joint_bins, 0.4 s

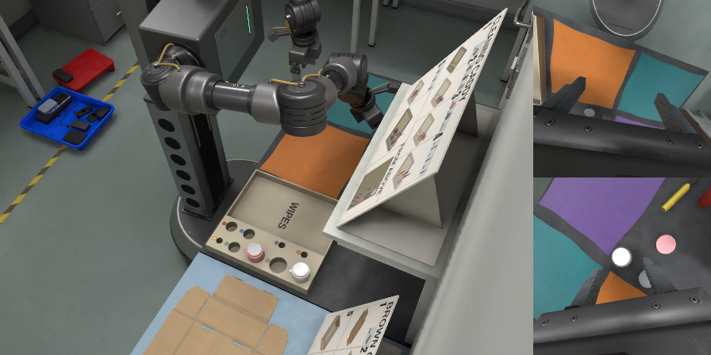R joints 103 10 -109 104 -54 -13 -39, 549 12 116, 33 30 -89, 67 -74 0, 65. L joints 118 4 -89 134 -72 22 -136, 315 40 214, 0 0 -100, 0 100 0, 110. Torso joints 687. Base. Camera 735 -1026 1253, -29 53 -80, 92 39 -8

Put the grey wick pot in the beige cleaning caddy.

126 126 128 125 129 127 127 152 128 128 128 128 128 128 128 255 128 128 128 128
